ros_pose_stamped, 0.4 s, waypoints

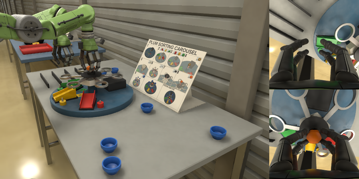R 533 -2 165, 0 0 -100, 19 -98 0, 35, tips 19 -25 146, 18 25 147, -18 25 147, -18 -25 147. L 455 198 162, 0 0 -100, 51 -86 0, 31, tips 19 24 147, 18 -23 146, -18 -24 147, -18 23 147. Base. Camera 159 -1019 489, 49 78 -39, 85 -53 0
right_pose: {position: {x: 0.5326, y: -0.0017, z: 0.1650}, orientation: {x: 0.995, y: 0.096, z: -0.002, w: 0.002}}
right_gripper: {position: 0.0346}
right_thumb: {thumb_x: 0.0186, thumb_y: -0.0253, thumb_z: 0.1464}
right_index: {index_x: 0.0184, index_y: 0.0253, index_z: 0.1466}
right_middle: {middle_x: -0.0184, middle_y: 0.0255, middle_z: 0.1468}
right_ring: {ring_x: -0.0184, ring_y: -0.0251, ring_z: 0.1466}
left_pose: {position: {x: 0.4550, y: 0.1979, z: 0.1625}, orientation: {x: -0.964, y: -0.266, z: 0.001, w: 0.001}}
left_gripper: {position: 0.0311}
left_thumb: {thumb_x: 0.0187, thumb_y: 0.0239, thumb_z: 0.1470}
left_index: {index_x: 0.0184, index_y: -0.0233, index_z: 0.1463}
left_middle: {middle_x: -0.0184, middle_y: -0.0238, middle_z: 0.1468}
left_ring: {ring_x: -0.0184, ring_y: 0.0234, ring_z: 0.1467}
base: {forward: 0.0000, left: 0.0000, turn_left: 0.000}

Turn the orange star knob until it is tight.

right_pose: {position: {x: 0.5327, y: -0.0016, z: 0.1644}, orientation: {x: 0.995, y: 0.096, z: -0.002, w: 0.002}}
right_gripper: {position: 0.0184}
right_thumb: {thumb_x: 0.0185, thumb_y: -0.0166, thumb_z: 0.1455}
right_index: {index_x: 0.0184, index_y: 0.0160, index_z: 0.1458}
right_middle: {middle_x: -0.0184, middle_y: 0.0157, middle_z: 0.1462}
right_ring: {ring_x: -0.0184, ring_y: -0.0163, ring_z: 0.1461}
left_pose: {position: {x: 0.4549, y: 0.1978, z: 0.1625}, orientation: {x: -0.964, y: -0.266, z: 0.000, w: 0.001}}
left_gripper: {position: 0.0314}
left_thumb: {thumb_x: 0.0187, thumb_y: 0.0245, thumb_z: 0.1469}
left_index: {index_x: 0.0184, index_y: -0.0236, index_z: 0.1464}
left_middle: {middle_x: -0.0184, middle_y: -0.0237, middle_z: 0.1465}
left_ring: {ring_x: -0.0184, ring_y: 0.0230, ring_z: 0.1463}
base: {forward: -0.0002, left: 0.0000, turn_left: 0.000}
